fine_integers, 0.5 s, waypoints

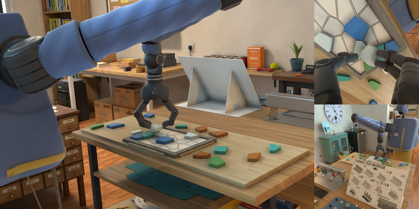R 566 -94 906, -1 2 -100, -77 63 2, 42, tips 0 -32 159, 15 32 161, -15 32 161. Camera -273 -1321 1341, 55 80 -23, 81 -58 -6
56577,-9379,90579,13425,-28360,-336,4192,0,-3227,15926,1517,3221,16060,-1517,3209,16066

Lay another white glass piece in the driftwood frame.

57002,-23681,90286,12861,-28556,-237,2708,0,-2579,15675,1517,2683,15844,-1517,2809,15926
